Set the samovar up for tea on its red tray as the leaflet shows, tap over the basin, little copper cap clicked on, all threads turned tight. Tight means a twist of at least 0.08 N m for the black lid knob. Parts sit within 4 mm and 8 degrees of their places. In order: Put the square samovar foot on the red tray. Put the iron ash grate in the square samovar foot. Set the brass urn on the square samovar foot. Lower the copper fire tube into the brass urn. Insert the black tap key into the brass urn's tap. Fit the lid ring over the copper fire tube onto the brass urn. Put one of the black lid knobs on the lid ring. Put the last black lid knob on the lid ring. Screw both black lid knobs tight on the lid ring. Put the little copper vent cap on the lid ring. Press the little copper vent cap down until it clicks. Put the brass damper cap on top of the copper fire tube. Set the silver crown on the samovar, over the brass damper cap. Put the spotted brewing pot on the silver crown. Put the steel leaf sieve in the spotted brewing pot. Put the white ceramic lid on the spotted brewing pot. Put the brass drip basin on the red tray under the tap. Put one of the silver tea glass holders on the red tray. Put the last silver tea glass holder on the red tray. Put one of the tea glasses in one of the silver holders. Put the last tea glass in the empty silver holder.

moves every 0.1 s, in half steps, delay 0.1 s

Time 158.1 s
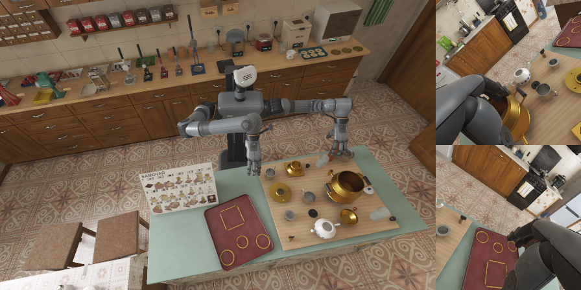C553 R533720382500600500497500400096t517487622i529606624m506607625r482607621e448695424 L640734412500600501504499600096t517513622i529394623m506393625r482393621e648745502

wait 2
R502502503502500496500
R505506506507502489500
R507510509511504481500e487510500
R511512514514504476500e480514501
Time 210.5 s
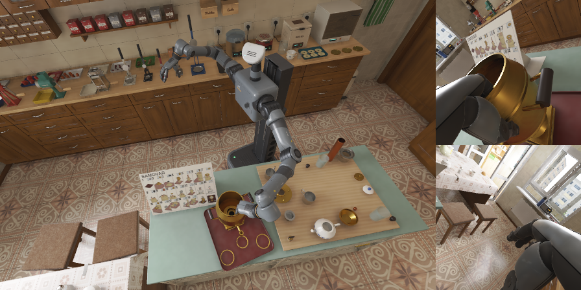C553 R407707556486599491418483445096t517487622i529606623m506607625r482607621e487709631 L517766337494600501589506455002t517466624i524447624m506448624r487446622e583734397

Lt500501500i500497500m500497500r500497500
L503496500t500504499i501494500m500492500r499492500
L501492502t500510499i501486500m500487500r499488499
L500468500t500512499i502482499m500487500r499491499
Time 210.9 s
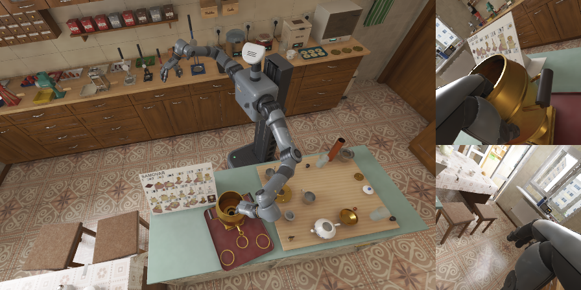C553 R407707556486599491418483445096t517487622i529606623m506607625r482607621e487709631 L517766337493600502589507455010t517469624i524442624m506443624r486440622e583734397

L500440500t500508500i501487500m500488500r499490500
L500406500i500495500
L500388500
L500400500
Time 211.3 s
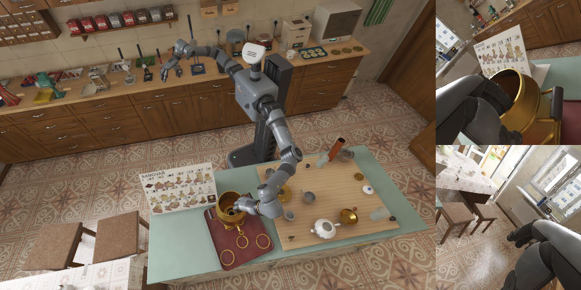C553 R407707556486599491418483445096t517487622i529606623m506607625r482607621e487709631 L517750337493600502589507455033t517478623i526428624m506429624r485429621e582729396

L500430500
L500466500
L502490499
hold
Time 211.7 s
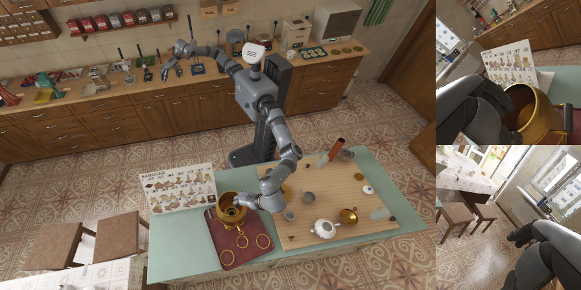C553 R407707556486599491418483445096t517487622i529606623m506607625r482607621e487709631 L517738337493600502589507455033t517478623i526428624m506428624r485428621e580722394

hold
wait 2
L499502498
L498504497
hold
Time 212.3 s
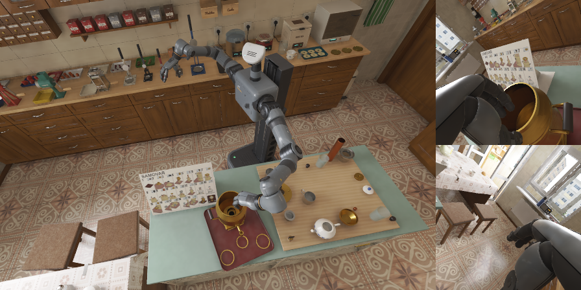C553 R407707556486599491418483445096t517487622i529606623m506607625r482607621e487709631 L517738336493600502589507455033t517478623i526428624m506428624r485428621e580722393

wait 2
B500500501
B500500505
B500500512
B500500519
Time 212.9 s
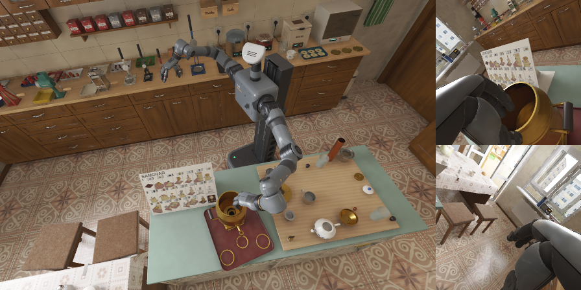C553 R407707556486599491418483445096t517487622i529606623m506607625r482607621e487709631 L517738336493600502589507455033t517478623i526428624m506428624r485428621e580722393

B500500525
R500500497 L503500498 B500500531
B500500536
B500500541
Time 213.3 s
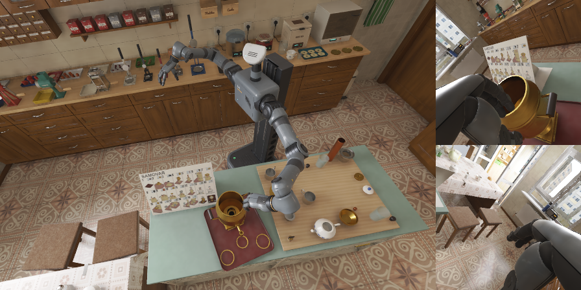C553 R405707545486599489423483439096t517487622i529606623m506607625r482607621e479709625 L530738334493600501592507462033t517478623i526428624m506428624r485428621e589722395

B500500546
R502498499 L503500500 B500500551
B500500556
B500500560
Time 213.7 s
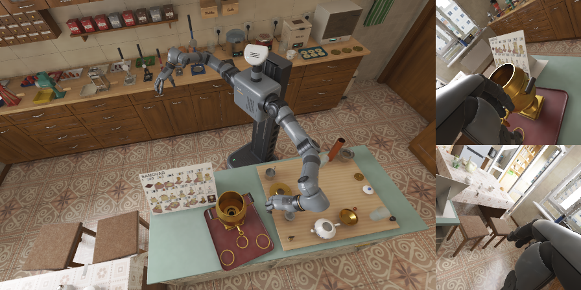C553 R403707523488599488432483429096t517487622i529606623m506607625r482607621e466709614 L557738332493600500596507475033t517478623i526428624m506428624r485428621e606722401

B500500564
R500500500 B500500569
L501500502 B500500573
B500500576
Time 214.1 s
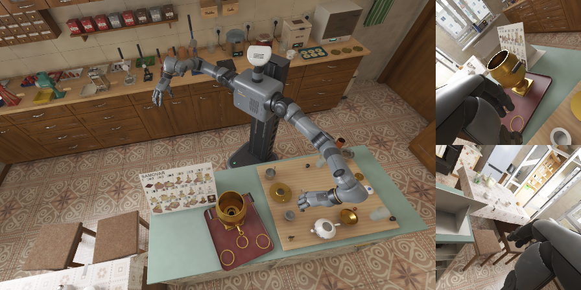C553 R406707494491599486446483417096t517487622i529606623m506607625r482607621e450709594 L593738335493600499600507493033t517478623i526428624m506428624r485428621e628722412

B500500578
R502500499 B500500580
B500500583
B500500585
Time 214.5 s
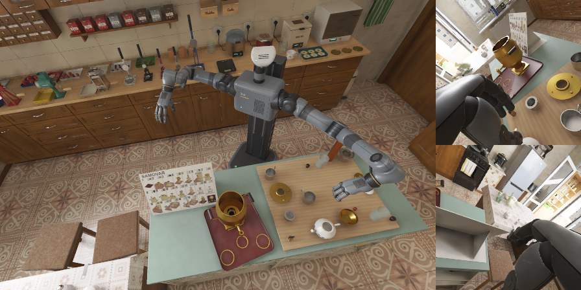C553 R415707463494599484464483408096t517487622i529606623m506607625r482607621e437708567 L631738346493600498599507514033t517478623i526428624m506428624r485428621e652722431

B500500586
B500500586
L501498502 B500500586
B500500586
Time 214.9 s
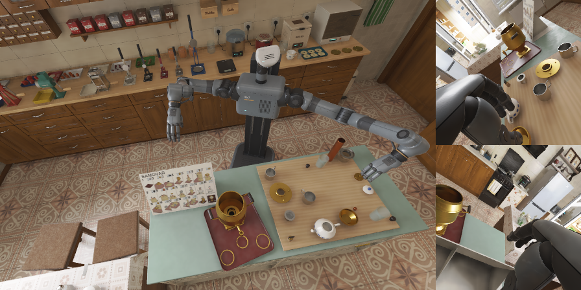C553 R438707424498599483492483402096t517487622i529606623m506607625r482607621e429708534 L678738373494600496591507541033t517478623i526428624m506428624r485428621e672722458

B500500586
L500500500 B500500585
B500500583
B500500581
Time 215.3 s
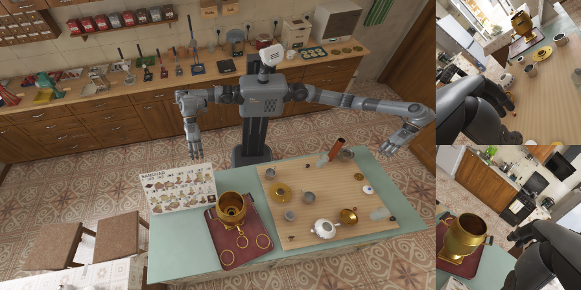C553 R466707397503599483517483403096t517487622i529606623m506607625r482607621e430708501 L712738409495600495577507563033t517478623i526428624m506428624r485428621e685722489

B500500578
B500500576
B500500572
B500500569
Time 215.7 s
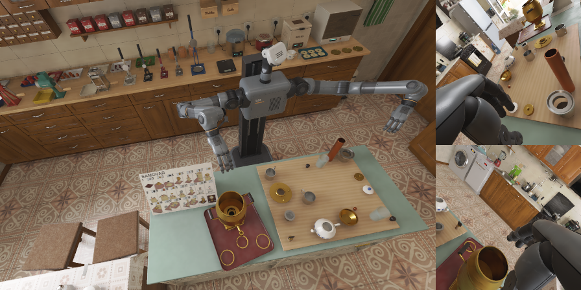C553 R499707379507599484540483410096t517487622i529606623m506607625r482607621e439708471 L734738448497600494560507580033t517478623i526428624m506428624r485428621e689722520

B500500565
R497500500 L499500498 B500500561
B500500556
B500500551
